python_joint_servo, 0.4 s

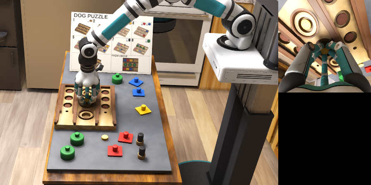R joints -9 60 74 0 46 -81, 696 101 68, 0 0 -100, -1 100 0, 22, tips 0 -17 148, 17 -5 147, 12 16 147, -12 16 147, -18 -5 147. Torso joints 839. Base. Camera 664 1519 1033, -11 -83 -54, -99 8 9
arm.servo_j([-0.156, 1.041, 1.300, 0.001, 0.801, -1.422])
arm.gripper.move(0.022)
arm.move_thumb(0.000, -0.017, 0.148)
arm.move_index(0.017, -0.005, 0.147)
arm.move_middle(0.012, 0.016, 0.147)
arm.move_ring(-0.012, 0.016, 0.147)
arm.move_little(-0.018, -0.005, 0.147)
torso.move(0.839)
base.move(0.000, 0.000, 0.000)

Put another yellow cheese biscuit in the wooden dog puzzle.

arm.servo_j([-0.155, 1.042, 1.299, 0.000, 0.801, -1.419])
arm.gripper.move(0.026)
arm.move_thumb(0.000, -0.019, 0.147)
arm.move_index(0.019, -0.006, 0.147)
arm.move_middle(0.013, 0.018, 0.146)
arm.move_ring(-0.013, 0.018, 0.147)
arm.move_little(-0.020, -0.006, 0.146)
